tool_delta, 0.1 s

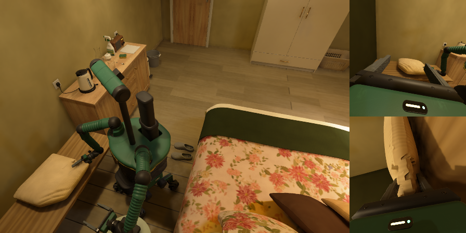R -941 1671 993, -78 20 -59, 16 98 11, 56. L -516 1304 454, -90 7 43, 43 5 90, 110. Base. Camera 2209, -1 71 70, 100 1 0

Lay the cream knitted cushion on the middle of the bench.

R500501500497500500490 L500500500 B500500500
